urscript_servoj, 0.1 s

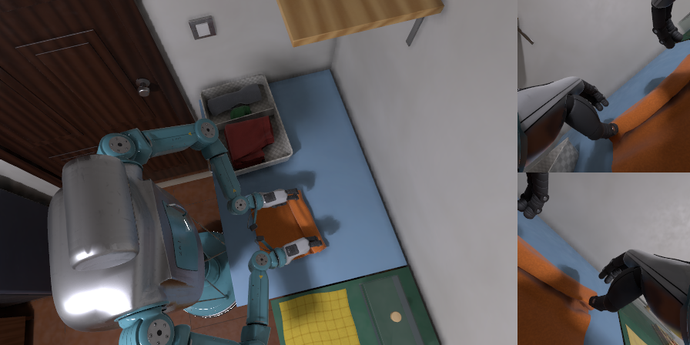R joints 43 32 -84 99 -31 -67 98, 517 -121 875, 54 0 -84, 84 0 54, 40, tips 15 19 124, 21 74 125, 4 75 125. L joints 57 22 -104 96 -22 -79 109, 507 63 875, 54 0 -84, -84 0 -54, 40, tips 15 -19 124, 21 -74 125, 4 -75 125. Torso joints 382. Base. Camera 363 -256 2044, 5 37 -93, 95 -32 -7
servoj([0.7466, 0.5665, -1.4721, 1.7266, -0.5329, -1.1744, 1.7042]) # right
rq_move(148) # right
set_thumb([0.015, 0.019, 0.124]) # right
set_index([0.021, 0.074, 0.125]) # right
set_middle([0.004, 0.075, 0.125]) # right
servoj([0.9970, 0.3838, -1.8223, 1.6670, -0.3809, -1.3838, 1.8974]) # left
rq_move(149) # left
set_thumb([0.015, -0.019, 0.124]) # left
set_index([0.021, -0.074, 0.125]) # left
set_middle([0.004, -0.075, 0.125]) # left
set_torso([0.382])
set_base([0.000, 0.000, 0.0000])

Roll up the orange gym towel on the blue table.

servoj([0.8107, 0.5700, -1.4370, 1.7528, -0.2883, -1.1678, 1.5727]) # right
servoj([1.0600, 0.3990, -1.7790, 1.6967, -0.1703, -1.3298, 1.8069]) # left
rq_move(148) # left
set_index([0.021, -0.073, 0.125]) # left
